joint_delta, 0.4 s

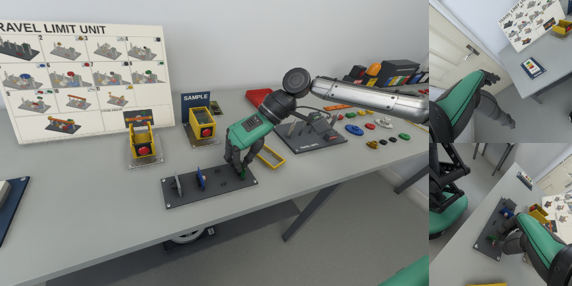R joints 124 75 -113 112 123 -66 -62, 450 -234 43, 0 -5 -100, 0 100 -5, 0, tips 15 38 125, 24 54 126, 6 54 126, -10 40 66, -21 39 59. L joints -57 69 131 119 108 -106 13, 287 443 316, 0 0 -100, -100 0 0, 96, tips 15 12 123, 21 -106 124, 4 -106 125, -13 -107 122, -28 -104 102. Torso joints 146. Base. Head -21 28. Camera 197 -33 389, 67 -32 -67, -35 -93 9

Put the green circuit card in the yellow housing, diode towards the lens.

R503500504500502494503499t501512496i498494498m500495497r500500497l501500497 B500500500 E501500
